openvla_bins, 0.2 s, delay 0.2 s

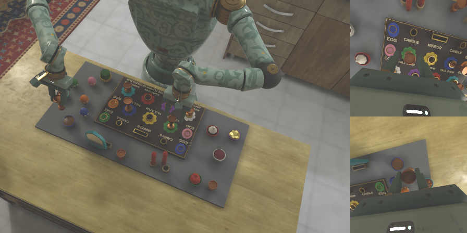R -451 -64 1123, -20 70 69, -92 -37 12, 34. L -4 2 1136, -20 70 68, -92 -37 11, 50. Base. Camera 1096, 9 -51 -86

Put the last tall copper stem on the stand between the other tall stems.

165 126 124 128 128 128 72 143 149 119 130 119 113 116 128 128 128
